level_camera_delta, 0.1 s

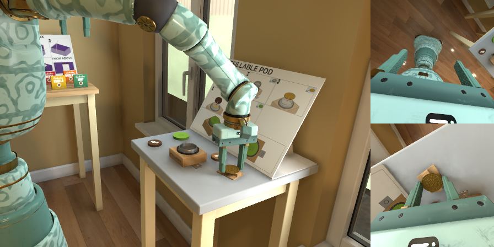R 141 379 718, 0 100 0, -94 -1 -33, 46. L -402 64 1121, 0 100 0, 86 0 -51, 110. Base. Camera 403, 1 34 94, 100 -3 0

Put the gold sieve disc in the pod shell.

R500496500500500500495 L500500500 B500500500
